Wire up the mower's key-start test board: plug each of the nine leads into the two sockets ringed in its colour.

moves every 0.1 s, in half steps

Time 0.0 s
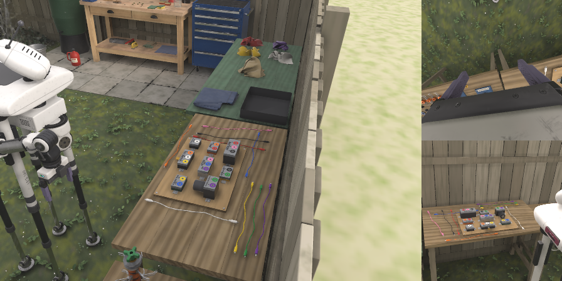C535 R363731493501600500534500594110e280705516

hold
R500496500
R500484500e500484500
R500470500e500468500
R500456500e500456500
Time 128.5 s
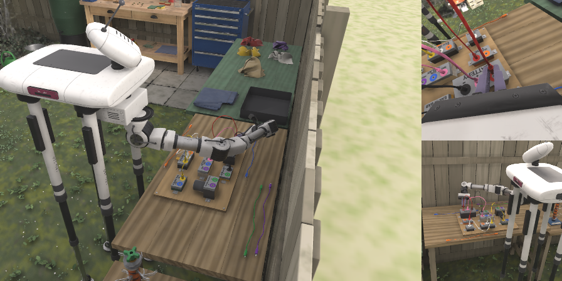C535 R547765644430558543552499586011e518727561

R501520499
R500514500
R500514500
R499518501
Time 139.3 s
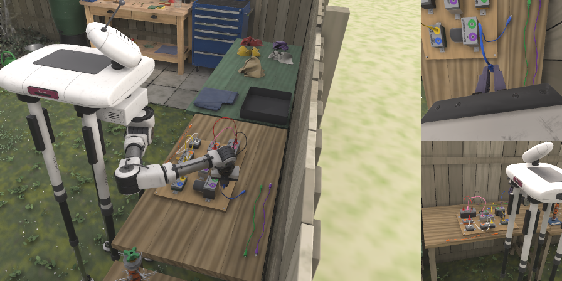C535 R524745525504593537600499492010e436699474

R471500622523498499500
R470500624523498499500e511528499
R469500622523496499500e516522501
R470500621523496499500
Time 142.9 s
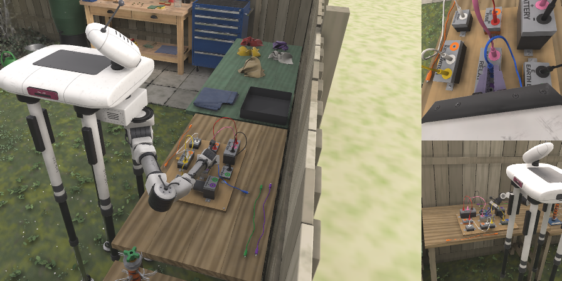C535 R508778602502569572600499498010e464725481

R500526494
R501528493
hold
hold
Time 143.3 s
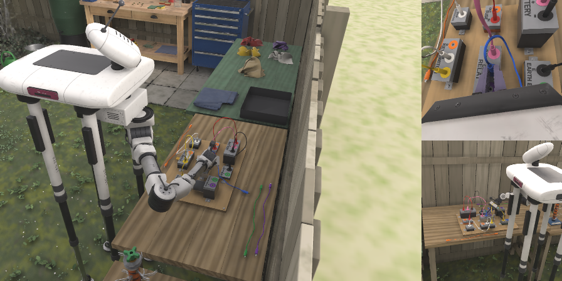C535 R508779601502570572600499498011e463726481

R501518496
hold
R501516496e509490502
R500508497e511482502
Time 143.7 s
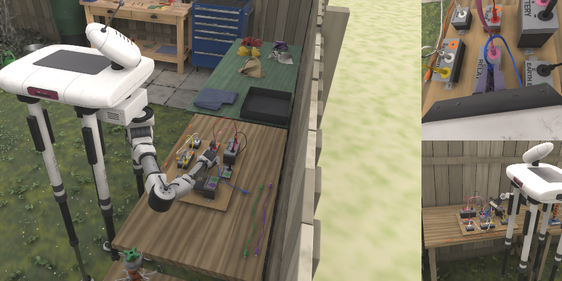C535 R508779601502570572600499498011e463726481

R500498500
R500496500
hold
hold
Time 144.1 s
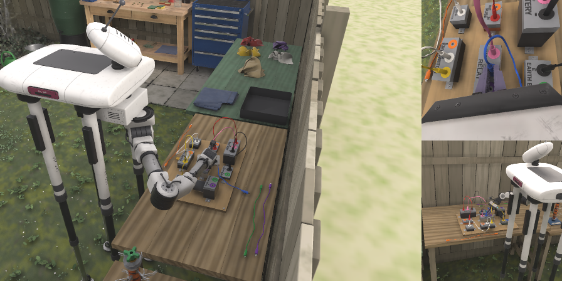C535 R508779601501572570600500498011e465723481

R500496500501500499515
hold
hold
hold
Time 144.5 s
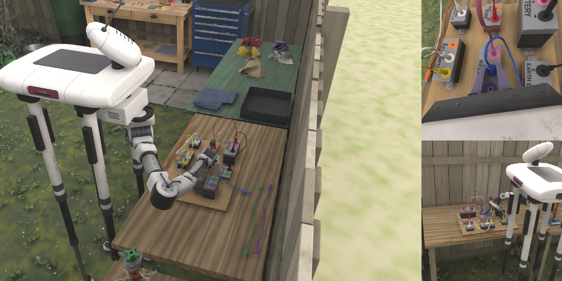C535 R509778602502571570600499499026e465723481

R500500497
R499488486
R500474473
R499464465
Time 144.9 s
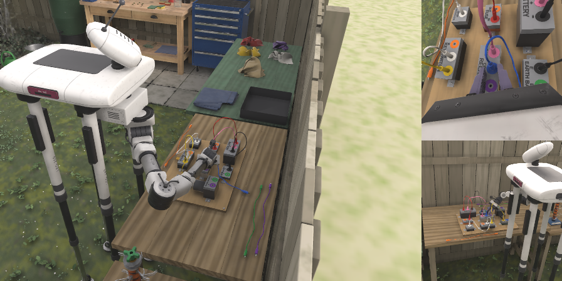C535 R508776599502571570600499498026e462722480

R499460465497500500500
R500448476483500501500
R498436490468500503500
R499434501459500501500e570368527
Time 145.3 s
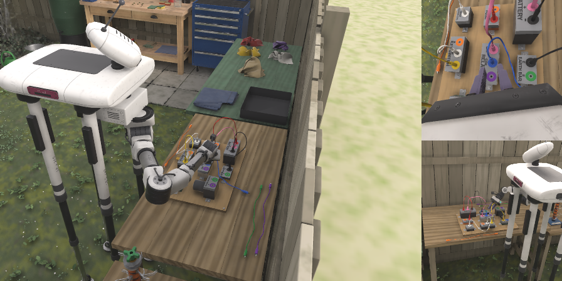C535 R508765594501579562600499498026e463710479

R500440500456500501500e570366544
R500446500458500502500e564378552
R501448499458500502500
R500452500459500501500
